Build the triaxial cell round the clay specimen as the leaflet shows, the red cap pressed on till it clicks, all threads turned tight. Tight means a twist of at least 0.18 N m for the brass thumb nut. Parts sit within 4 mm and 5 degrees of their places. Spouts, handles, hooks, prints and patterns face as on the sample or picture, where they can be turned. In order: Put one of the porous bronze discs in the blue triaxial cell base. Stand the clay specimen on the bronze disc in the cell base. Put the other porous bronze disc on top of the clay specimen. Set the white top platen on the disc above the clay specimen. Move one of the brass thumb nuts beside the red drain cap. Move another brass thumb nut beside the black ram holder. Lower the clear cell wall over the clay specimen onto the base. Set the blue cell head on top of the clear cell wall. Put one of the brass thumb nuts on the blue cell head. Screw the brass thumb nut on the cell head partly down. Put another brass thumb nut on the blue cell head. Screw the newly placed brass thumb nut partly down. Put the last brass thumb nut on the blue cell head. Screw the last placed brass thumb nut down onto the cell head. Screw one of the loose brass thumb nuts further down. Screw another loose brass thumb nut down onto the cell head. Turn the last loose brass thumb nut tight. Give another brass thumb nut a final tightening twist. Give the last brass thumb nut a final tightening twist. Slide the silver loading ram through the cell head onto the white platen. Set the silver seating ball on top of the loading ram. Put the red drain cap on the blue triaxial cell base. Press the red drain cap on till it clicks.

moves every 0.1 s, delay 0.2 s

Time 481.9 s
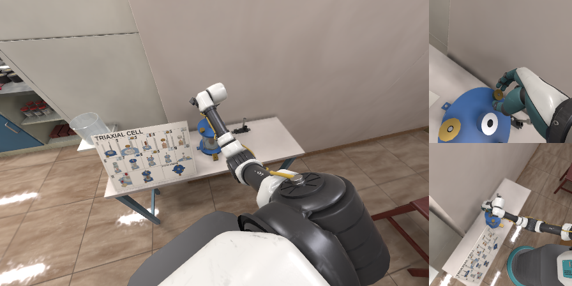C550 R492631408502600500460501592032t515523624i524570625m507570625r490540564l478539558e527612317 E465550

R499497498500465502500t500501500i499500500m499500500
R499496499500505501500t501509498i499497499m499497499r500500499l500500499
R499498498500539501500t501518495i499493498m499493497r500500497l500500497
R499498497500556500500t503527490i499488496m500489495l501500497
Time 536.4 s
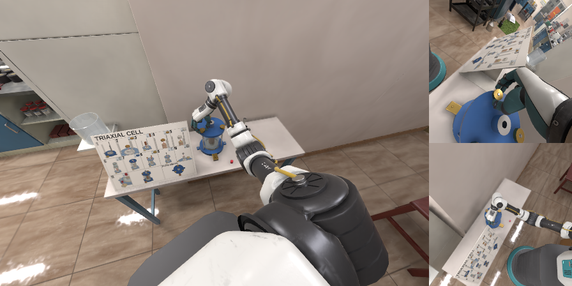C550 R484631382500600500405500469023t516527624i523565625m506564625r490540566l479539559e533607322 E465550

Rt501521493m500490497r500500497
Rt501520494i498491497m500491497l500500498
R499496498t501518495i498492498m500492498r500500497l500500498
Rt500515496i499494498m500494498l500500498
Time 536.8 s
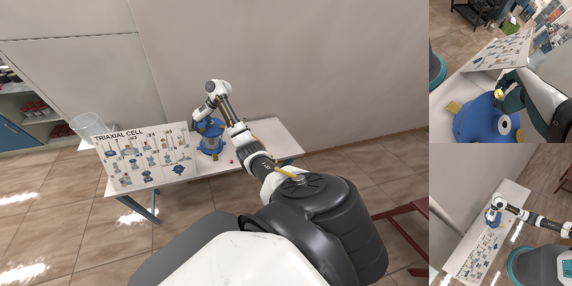C550 R484631382500600500405500468020t516529624i524563625m506563624r491540562l479539556e533607322 E465550

R499496498t500512497i499495499m500496498r500500497l500501498
Rt500508498i500497499m500497499l500501498
Rt500506498i500498499m500498499r499501498
Rt500505499i500498500m500499500l500501499
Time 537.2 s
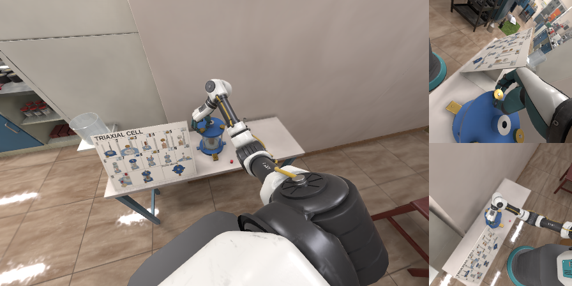C550 R484631381500600500405500469020t516528624i524563625m506563625r491540559l479540553e533607322 E465550

R499497498500511500500t500504499i500499500r499502500l500501500
R500497498500533500500t500508498i499497499m500497499
R500498498500552500500t500510498r500502500
R500497498500561500500t501511498i499496499m500496498r500501499l500500499
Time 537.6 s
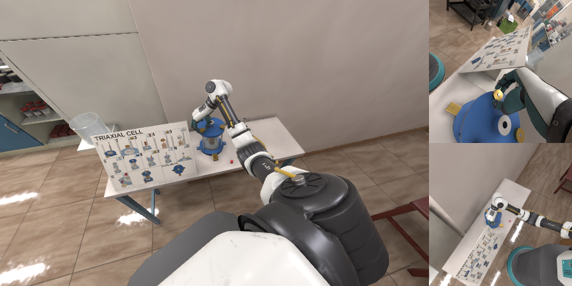C550 R484631381500600500403500477022t515526624i524563625m506564625r490541557l478541552e534607322 E465550

R499497498500561500500t503509498m500495498
R499497499500560500500t504509498m500494498
R499497499500559500500t505507499i500497500m500495499
R499497499500558499500t505505499m500496499
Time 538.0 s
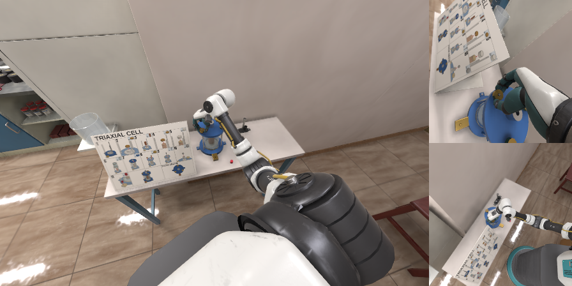C550 R484631382500600499414500551021t513528624i524563625m507565625r490542557l478541551e540617311 E465550

R499497498500558499500t503504499i500499499m500498499l500500501
R499498498500559499500t501502499i499500499m500499499l500500501
R499498498500558499500t500499500i499501500m500501500l500500499
R500498498500540498500t500497500i499503500m500502500l500500499
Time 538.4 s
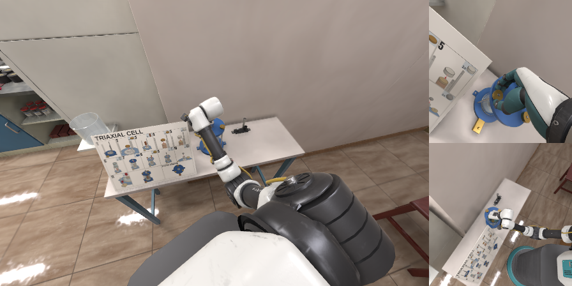C550 R484631382499600500474500596022t513527624i524563625m507565626r490542557l478541552e523625299 E465550

R500500498500515498500t501495500i500505500m500504500
R501501499499481498500
R501501499499456499500t501499500i500504500m500503499r500500502l501498502
R502499499500443500500i500502500r500497504l501498505
